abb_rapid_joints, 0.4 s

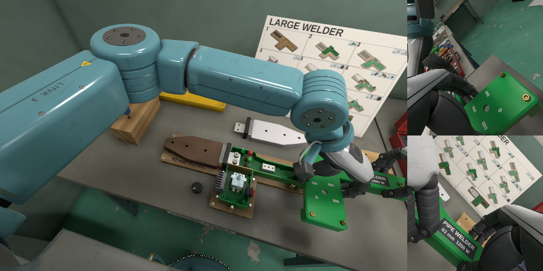R joints -34 98 35 140 51 -61 68, 433 -312 891, 0 0 -100, 100 0 0, 37, tips 15 20 125, 24 72 125, 6 72 125. L joints 100 -3 -93 91 85 -50 5, 388 -185 892, 0 0 -100, 0 100 0, 67, tips 16 -5 125, 24 -87 125, 6 -87 125. Torso joints 220. Base. Head 16 53. Camera 176 20 1264, 57 17 -80, 28 -96 0
T_ROB_R: MoveAbsJ [-33.6,97.7,35.3,140.2,50.9,-60.9,68.0], vmax, fine, tool0;
T_ROB_R: g_MoveTo 37.2;
T_ROB_R: Set_thumb [15.0,20.0,124.5];
T_ROB_R: Set_index [24.0,72.1,125.4];
T_ROB_R: Set_middle [6.2,72.2,125.0];
T_ROB_L: MoveAbsJ [99.5,-2.6,-93.2,91.0,84.8,-50.2,4.8], vmax, fine, tool0;
T_ROB_L: g_MoveTo 67.1;
T_ROB_L: Set_thumb [15.7,-4.6,124.8];
T_ROB_L: Set_index [24.0,-86.6,125.4];
T_ROB_L: Set_middle [6.3,-86.9,125.2];
Set_torso [219.7];
Set_base [0.0,0.0,0.0];
Set_head [16.0,53.4];

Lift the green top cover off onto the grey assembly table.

T_ROB_R: MoveAbsJ [-36.5,82.2,29.0,131.3,44.7,-51.9,50.3], vmax, fine, tool0;
T_ROB_R: g_MoveTo 22.3;
T_ROB_R: Set_thumb [19.3,62.4,107.3];
T_ROB_R: Set_index [21.1,48.9,118.9];
T_ROB_R: Set_middle [5.3,50.5,116.3];
T_ROB_L: MoveAbsJ [86.6,-16.2,-93.1,72.5,76.1,-49.6,-0.8], vmax, fine, tool0;
T_ROB_L: g_MoveTo 52.4;
T_ROB_L: Set_thumb [18.4,-50.7,114.8];
T_ROB_L: Set_index [22.3,-61.9,122.4];
T_ROB_L: Set_middle [5.6,-62.7,120.0];
Set_torso [220.5];
Set_base [-0.1,-0.2,0.0];
Set_head [16.1,53.3];
